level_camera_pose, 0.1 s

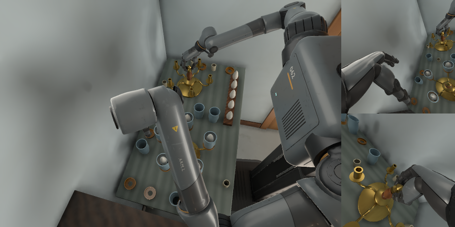R 40 841 809, 1 100 1, -100 1 -5, 18, tips 16 30 123, 25 66 124, 6 63 123, -13 42 57. L -142 493 285, 0 100 1, 55 1 -83, 96, tips 17 13 122, 29 -106 123, 6 -107 125, -13 -40 67. Base. Camera 1018, -7 86 51, 100 8 0
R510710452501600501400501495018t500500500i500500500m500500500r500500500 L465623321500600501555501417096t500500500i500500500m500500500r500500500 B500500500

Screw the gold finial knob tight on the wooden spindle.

R510710451501600501404500529003t503514496i499491497m500496499
